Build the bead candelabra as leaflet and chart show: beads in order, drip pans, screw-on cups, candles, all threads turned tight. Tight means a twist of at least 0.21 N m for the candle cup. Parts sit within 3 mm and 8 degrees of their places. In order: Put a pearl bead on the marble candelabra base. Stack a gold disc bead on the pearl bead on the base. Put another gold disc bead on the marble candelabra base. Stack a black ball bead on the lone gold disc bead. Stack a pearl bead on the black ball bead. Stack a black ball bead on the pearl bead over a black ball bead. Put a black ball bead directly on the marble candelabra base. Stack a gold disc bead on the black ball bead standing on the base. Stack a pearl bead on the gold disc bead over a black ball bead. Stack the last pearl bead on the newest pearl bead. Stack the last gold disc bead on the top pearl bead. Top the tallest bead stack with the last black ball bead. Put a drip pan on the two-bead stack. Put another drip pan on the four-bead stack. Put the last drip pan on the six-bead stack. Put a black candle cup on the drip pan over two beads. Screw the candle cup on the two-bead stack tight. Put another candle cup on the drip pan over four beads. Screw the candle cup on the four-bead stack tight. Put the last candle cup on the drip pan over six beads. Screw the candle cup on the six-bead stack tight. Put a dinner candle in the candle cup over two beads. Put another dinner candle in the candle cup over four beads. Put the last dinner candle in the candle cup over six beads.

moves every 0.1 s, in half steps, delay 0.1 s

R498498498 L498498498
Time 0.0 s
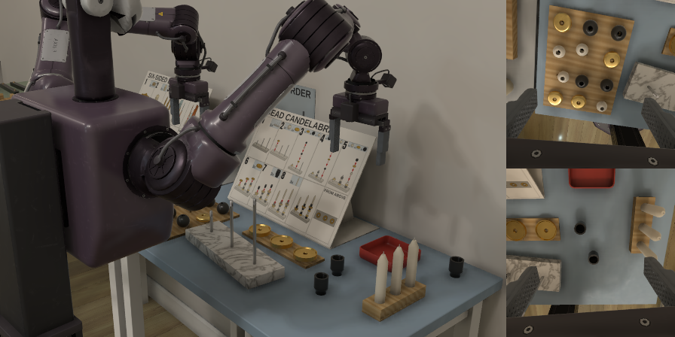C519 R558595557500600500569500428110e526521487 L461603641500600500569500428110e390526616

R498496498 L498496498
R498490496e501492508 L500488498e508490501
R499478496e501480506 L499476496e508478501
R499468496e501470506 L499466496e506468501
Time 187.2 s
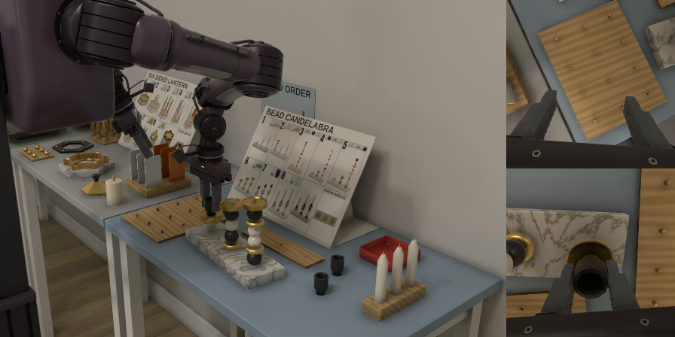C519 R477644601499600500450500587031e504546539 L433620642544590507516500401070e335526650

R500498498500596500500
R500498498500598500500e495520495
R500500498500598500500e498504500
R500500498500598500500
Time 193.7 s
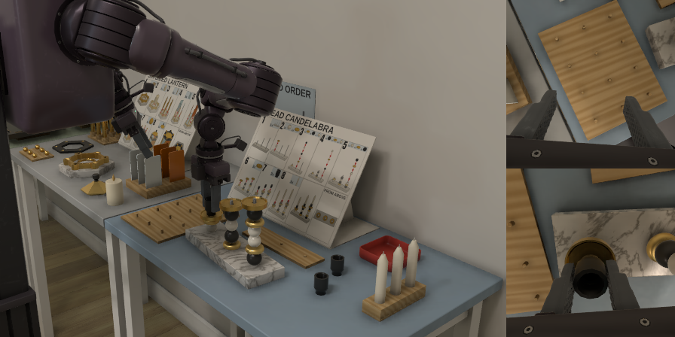C519 R477644601500600500558500419031e503553536 L433620642544590507516500401070e335526650

hold
R499500496500502500513
hold
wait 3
R500498498
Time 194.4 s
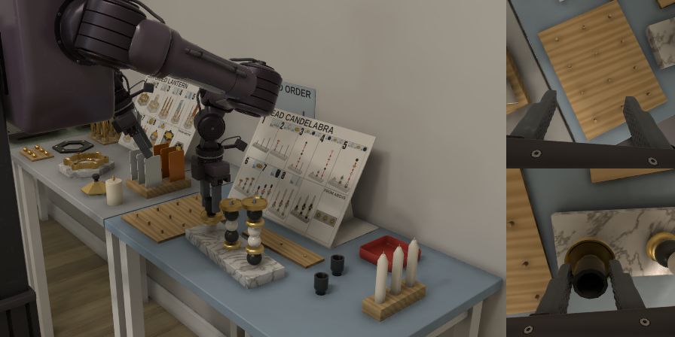C519 R477644601500600499557500418044e503553536 L433620642544590507516500401070e335526650

hold
hold
R500470498e507478507
R502438498e517448510
R515418490500496500500e529422504
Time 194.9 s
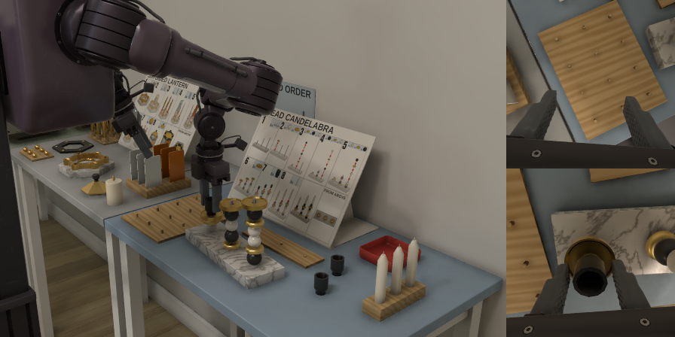C519 R477639601500600500557500418044e505548537 L433620642544590507516500401070e335526650

R532418480500492500500e533412494
R560448464500486500500e536436467
R583484453500482500500e535468445
R594512448500480500500e530490438
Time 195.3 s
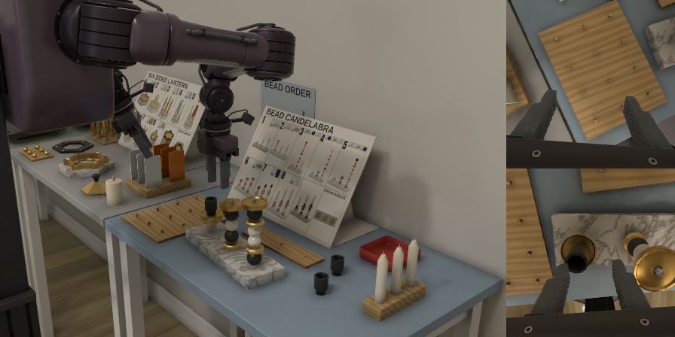C519 R486626596500600500564500423044e513534529 L433620642544590507516500401070e335526650

R594526448500478500500e523498443
R592532448500478500500e518498449
R588534448500478500500
R588532450500480500500
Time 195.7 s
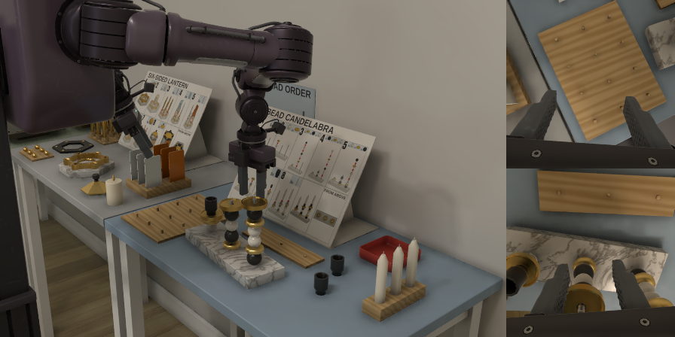C519 R507632585500600500576500435044e518533516 L433620642544590507516500401070e335526650

R588532450500480500500
R590534448500478500500
R590534448502478500500
R590532450502480500500
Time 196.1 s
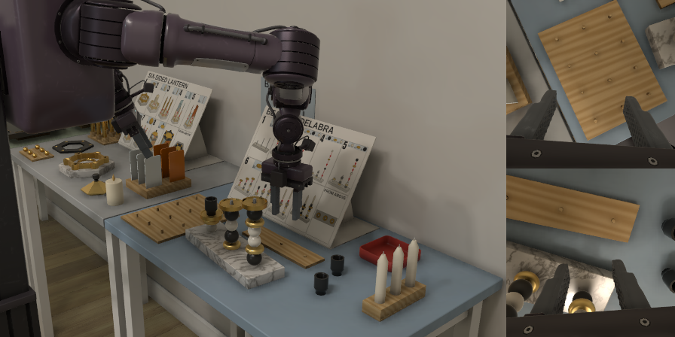C519 R527640574500600500585500448044e519535508 L433620642544590507516500401070e335526650

R587530453500480498500
R575528456500482498500
R562522464502484500500
R545514472500488500500
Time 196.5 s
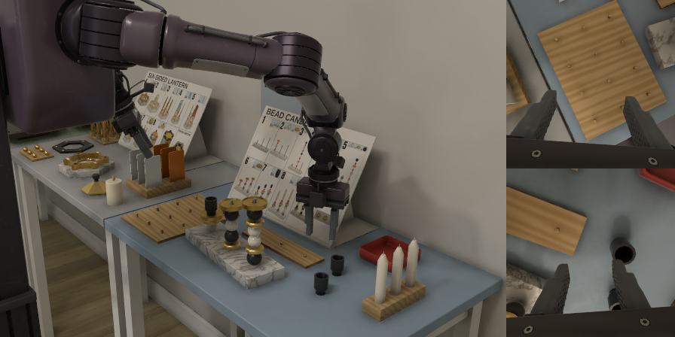C519 R547647563500600500593500463044e519537507 L433620642544590507516500401070e335526650

R530508482500494498500
R513504490
R501500496
R498498498500498500500
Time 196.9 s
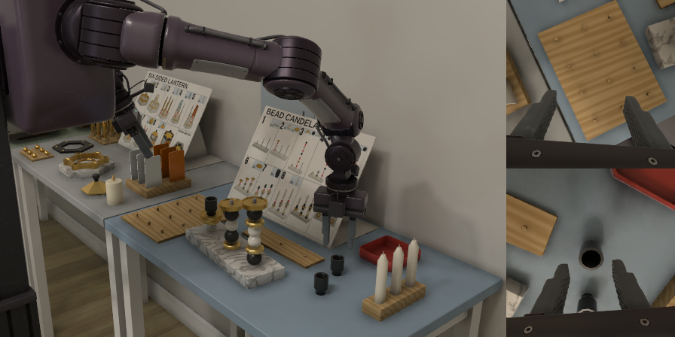C519 R551649560500600500594500465044e518537507 L433620642544590507516500401070e335526650

hold
hold
hold
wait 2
R496500501
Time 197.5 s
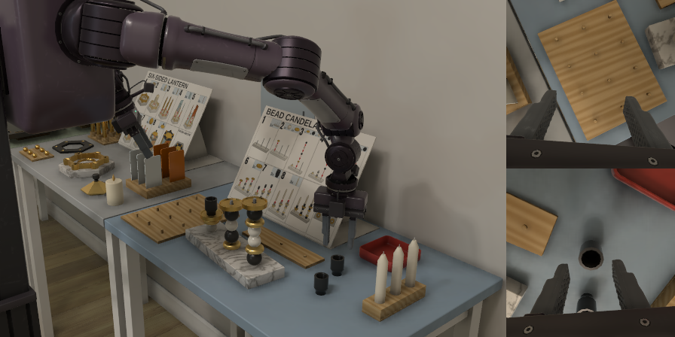C519 R551649560500600500594500466044e518537507 L433620642544590507516500401070e335526650

hold
R498498498
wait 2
R499516496500492500500
R499534494500484500500
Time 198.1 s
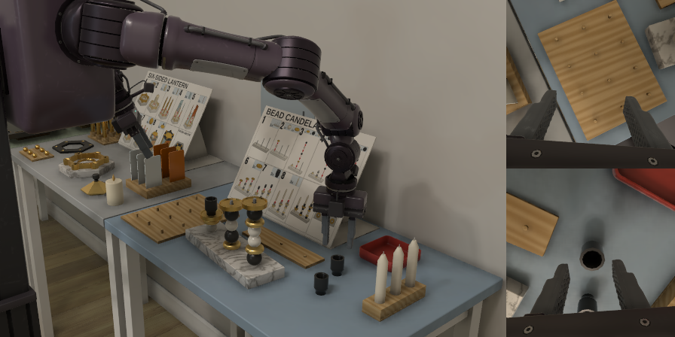C519 R551649561500600500594500467044e518538508 L433620642544590507516500401070e335526650

R499542494500482500500
R501542496500486500500
R500538498500492500500
R500530498502498500481
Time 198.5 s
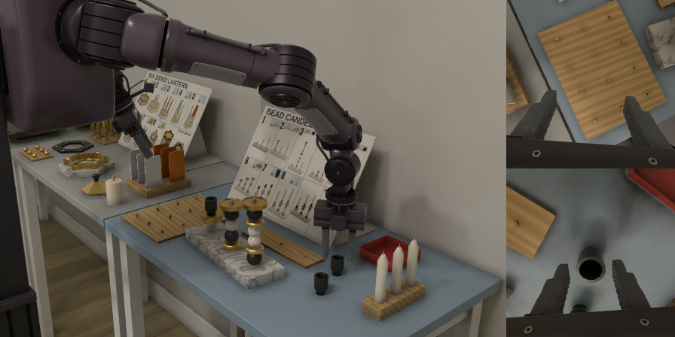C519 R551659560500600500598500478044e516544513 L433620642544590507516500401070e335526650

R498518496
R498508496
R500500498500500498500
R498498498
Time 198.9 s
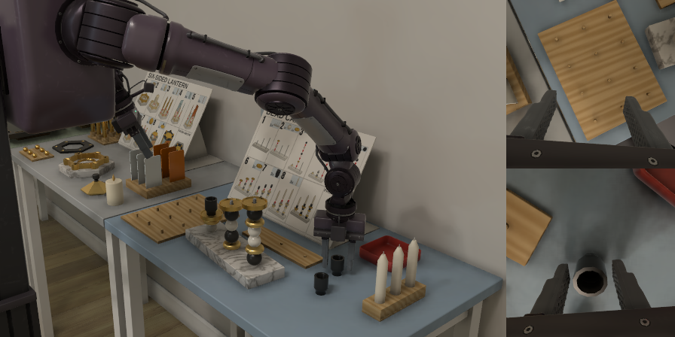C519 R552663560500600500598500478036e515546513 L433620642544590507516500401070e335526650

hold
hold
R500498498500500500492
hold
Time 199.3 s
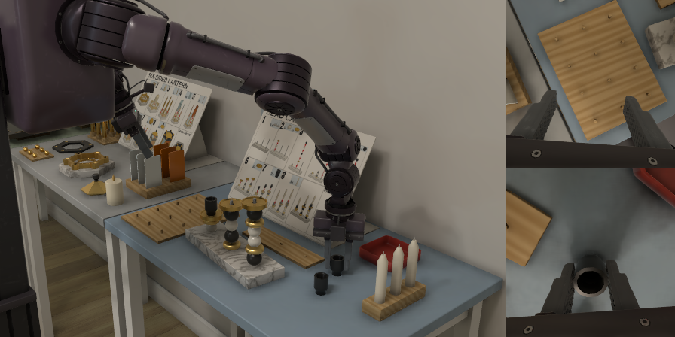C519 R551663560500600500598500478031e515546513 L433620642544590507516500401070e335526650

hold
R498472496e508478497
R494446499500498500500
R478430505500488500500
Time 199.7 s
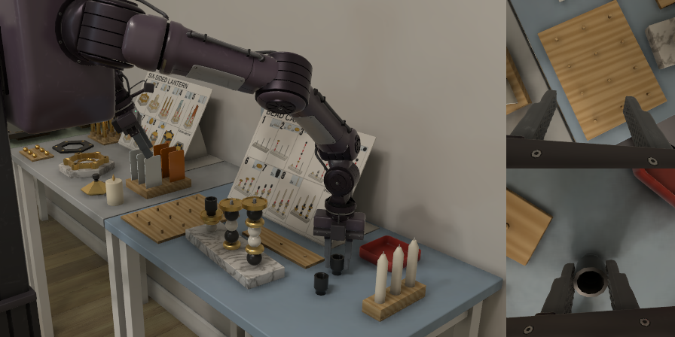C519 R552658560501600500598500479031e517541511 L433620642544590507516500401070e335526650

R459424509500476500500
R449428513500470502500
R445440513500466502500
R444446515500464500500
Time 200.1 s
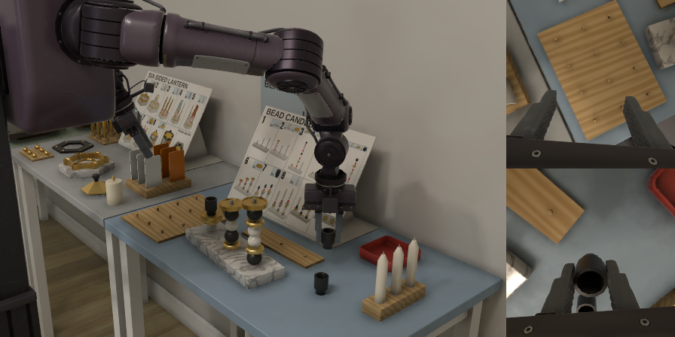C519 R543643563500600500600500497031e520531504 L433620641544590507516500401070e335526650

R444448515500466500500e504464503
R442450518500466502500
R442452516498466502500
R440454516498466500500
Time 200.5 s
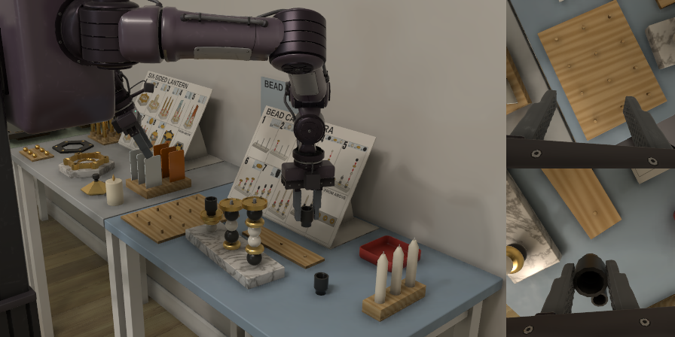C519 R530632567500600500597500524031e520523503 L433620642544590507516500401070e335526650

R438458518500466500500
R436462518500466500500
R434464519500466500500
R434470519500466502500
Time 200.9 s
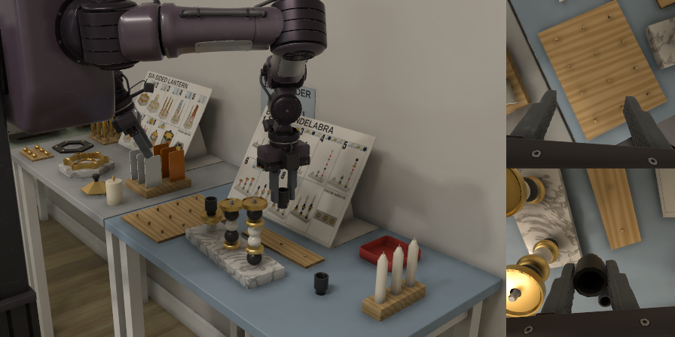C519 R514622572500600500586500552031e520519506 L433620642544590507516500401070e335526650

R432474519500466502500e494482533
R430476519500466500500
R432478519500468500500
R438482516500472500500
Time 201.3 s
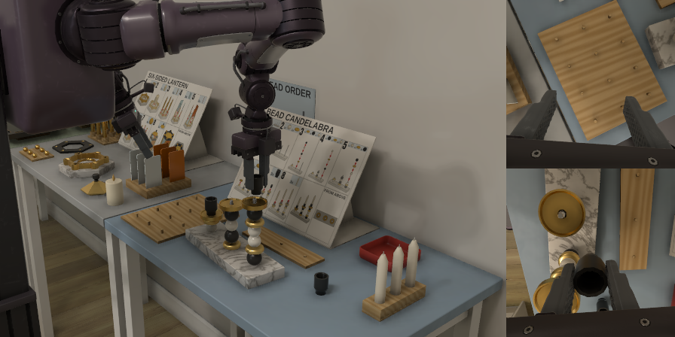C519 R501617577500600500571500570031e519516513 L433620642544590507516500401070e335526650

R449488513500476500500
R463490509500482502500
R476492505500490502500
R488496500
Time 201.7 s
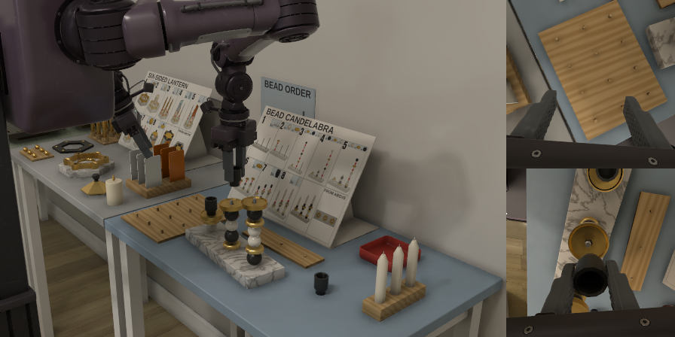C519 R491615580500600500559501581031e518515519 L433620642544590507516500401070e335526650

R496498497500498500500
hold
hold
hold
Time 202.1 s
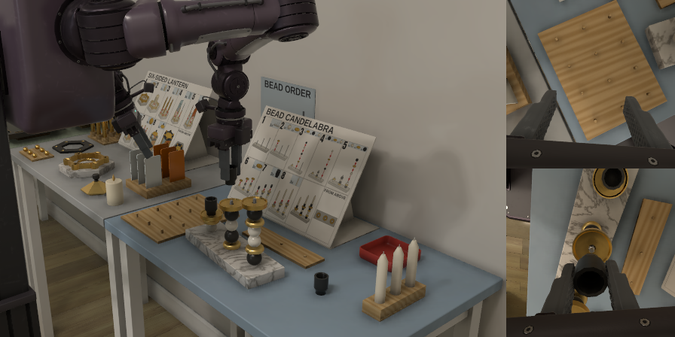C519 R490614580499600500558501582031e517515519 L433620642544590507516500401070e335526650

hold
R501500496
hold
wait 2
R500514498502500500500
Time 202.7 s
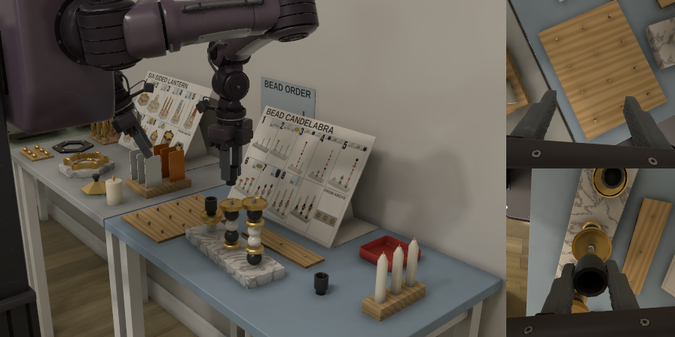C519 R490615580499600500558501582031e518515519 L433620642544590507516500401070e335526650

R500530498
R500538498
R502534498502500498500
R500528498e497510510
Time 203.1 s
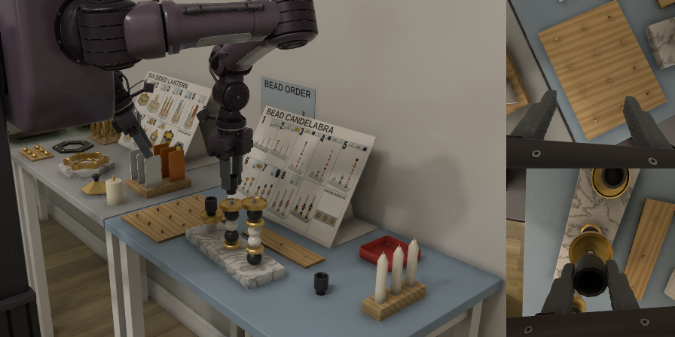C519 R490622580500600500558500582031e517519520 L433620642544590507516500401070e335526650

R500520498
R500514498
R499512496
R499510496
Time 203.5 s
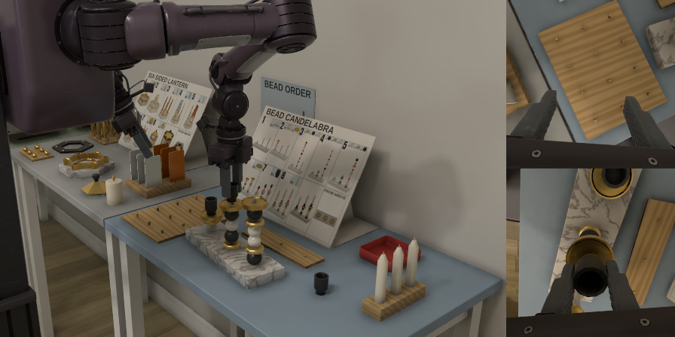C519 R490625580501600501558499582031e517520521 L433620642544590507516500401070e335526650

hold
hold
hold
R500504498500542500490
